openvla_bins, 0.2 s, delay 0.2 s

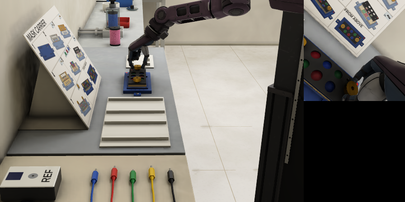R -51 -127 1541, -1 92 39, -100 0 -3, 14, tips 13 21 104, 12 58 106, 6 37 59, -8 35 53, -18 34 47. Base. Camera 522, 1 -92 -38

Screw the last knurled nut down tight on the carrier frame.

128 128 128 128 128 128 32 120 133 128 136 124 128 128 128 128 128 128 128 128 128 128 128 128 128
